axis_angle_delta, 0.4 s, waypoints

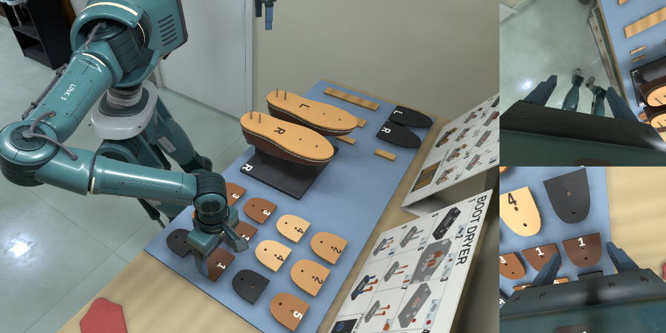R 268 -513 61, 0 0 -100, -57 -82 0, 86. L 378 230 280, 1 1 -100, 30 -95 0, 92. Base. Camera 348 -972 786, -1 72 -70, 100 1 0

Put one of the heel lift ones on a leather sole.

right position: 0.0 -0.2 -3.2; rotation: -0.19 -0.07 0.98 0.5
left position: 0.0 0.0 -0.1; rotation: 0.79 -0.40 0.46 0.1
